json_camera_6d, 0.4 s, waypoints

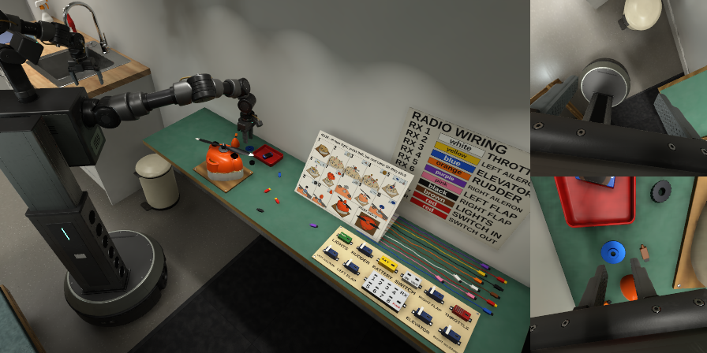R -87 -192 1708, -1 73 69, -54 57 -62, 34. L -878 -471 1681, -1 72 69, 100 -6 7, 110. Base. Camera 1113, 0 -72 -69
{"right": {"position": [-0.087, -0.192, 1.708], "rotation": [0.843, 0.376, -0.385, -0.538, 0.573, -0.618], "gripper": 0.034}, "left": {"position": [-0.878, -0.471, 1.681], "rotation": [-0.091, -0.688, 0.720, 0.996, -0.059, 0.070], "gripper": 0.110}, "base": [0.000, 0.000, 0.000]}

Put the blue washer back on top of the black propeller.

{"right": {"position": [-0.082, -0.183, 1.725], "rotation": [0.842, 0.374, -0.389, -0.539, 0.581, -0.609], "gripper": 0.034}, "left": {"position": [-0.878, -0.471, 1.680], "rotation": [-0.091, -0.689, 0.719, 0.996, -0.060, 0.069], "gripper": 0.110}, "base": [0.000, 0.000, -0.001]}
